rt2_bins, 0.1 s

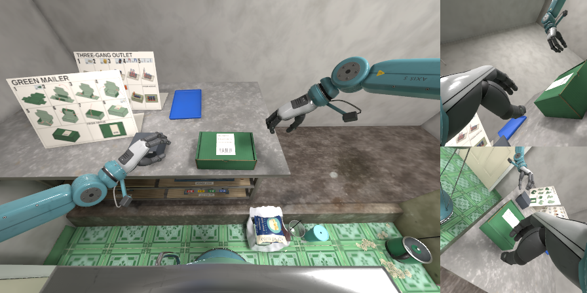R 509 -214 1033, 17 -2 -98, 2 100 -2, 40, tips 15 19 125, 21 75 125, 4 74 126. L 453 195 992, 63 -51 -59, -45 37 -81, 40, tips 15 -19 124, 21 -74 125, 4 -74 125. Base. Head 0 50. Camera 133 0 1392, 64 0 -77, 0 -100 0

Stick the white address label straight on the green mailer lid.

1 128 128 128 128 128 128 148 128 128 128 128 128 128 128 128 128 128 128 128 128 128 128 149 128 128 128 128 128 128 128 128 128 128 128 128 128 128
